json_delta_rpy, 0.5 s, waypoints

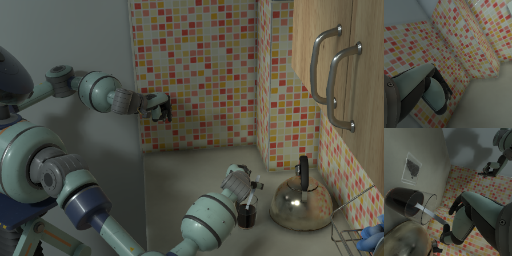R 528 -494 134, 90 -16 -41, 18 98 -1, 16, tips 17 24 107, 17 67 108, 6 44 70, -10 40 64. L 547 -147 236, 47 -1 -88, -88 -1 -47, 0, tips 21 -44 80, 17 -48 125, 6 -43 75, -10 -40 66. Camera -753 -1364 1065, 68 59 -44, 64 -77 -4

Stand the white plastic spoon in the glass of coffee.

{"right": {"position": {"x": -44.3, "y": 8.9, "z": 39.7}, "rotation": {"roll": 0.3, "pitch": 0.6, "yaw": -0.2}, "grip": 0.29, "thumb": {"thumb_x": -1.0, "thumb_y": -7.6, "thumb_z": -0.9}, "index": {"index_x": -1.0, "index_y": 9.0, "index_z": -1.0}, "middle": {"middle_x": 0.0, "middle_y": -1.0, "middle_z": 4.5}, "ring": {"ring_x": 0.0, "ring_y": -0.2, "ring_z": 1.6}}, "left": {"position": {"x": -0.1, "y": -0.4, "z": 0.0}, "thumb": {"thumb_x": -0.1, "thumb_y": 0.0, "thumb_z": 0.1}, "index": {"index_x": -0.2, "index_y": -0.5, "index_z": -0.2}, "middle": {"middle_x": 0.0, "middle_y": 0.0, "middle_z": -0.1}, "ring": {"ring_x": 0.0, "ring_y": 0.4, "ring_z": 0.7}}}
